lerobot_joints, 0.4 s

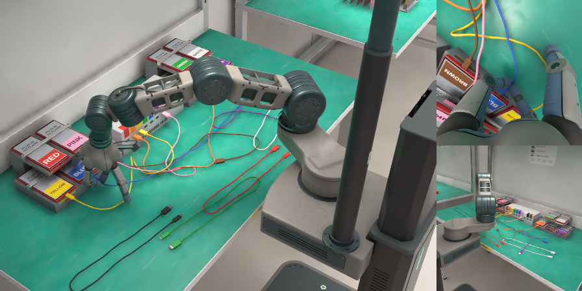R joints 30 -79 61 50 18 62 -58, 609 298 46, 18 -1 -98, -1 100 -1, 0, tips 0 -7 157, 97 0 156, 0 11 157, -97 0 155. Torso joints 563. Base. Camera -368 1107 1201, 44 -63 -64, -82 -58 0
{"j1.pos": 29.5, "j2.pos": -79.0, "j3.pos": 61.1, "j4.pos": 49.7, "j5.pos": 17.8, "j6.pos": 61.7, "j7.pos": -57.6, "grip.pos": 0, "thumb_x.pos": 0.0, "thumb_y.pos": -7.4, "thumb_z.pos": 156.6, "index_x.pos": 97.4, "index_y.pos": 0.0, "index_z.pos": 156.0, "middle_x.pos": 0.0, "middle_y.pos": 11.3, "middle_z.pos": 156.9, "ring_x.pos": -97.4, "ring_y.pos": 0.0, "ring_z.pos": 155.4, "t1.pos": 562.6, "forward.pos": 0.0, "left.pos": 0.0, "turn_left.pos": 0.0}

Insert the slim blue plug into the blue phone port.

{"j1.pos": 29.0, "j2.pos": -78.1, "j3.pos": 61.6, "j4.pos": 48.1, "j5.pos": 18.5, "j6.pos": 62.6, "j7.pos": -58.7, "grip.pos": 0, "thumb_x.pos": 0.0, "thumb_y.pos": 15.1, "thumb_z.pos": 141.8, "index_x.pos": 97.4, "index_y.pos": 0.0, "index_z.pos": 156.1, "middle_x.pos": 0.0, "middle_y.pos": -22.1, "middle_z.pos": 132.1, "ring_x.pos": -98.0, "ring_y.pos": 0.0, "ring_z.pos": 155.3, "t1.pos": 558.6, "forward.pos": 0.0, "left.pos": 0.0, "turn_left.pos": 0.0}
